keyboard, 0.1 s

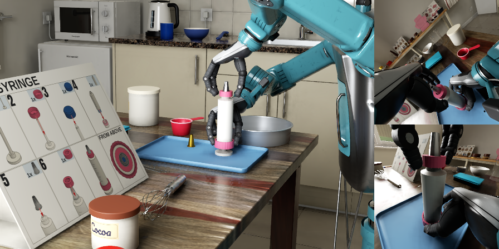R 104 390 1463, 0 79 -61, -100 -1 0, 30, tips 16 15 125, 17 75 125, 6 45 63. L 107 253 1457, 0 100 0, 95 0 -32, 45, tips 15 -17 124, 21 -76 125, 4 -77 125. Base. Camera 429, 0 23 97, 100 -1 0

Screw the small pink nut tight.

R> x15 L> q13
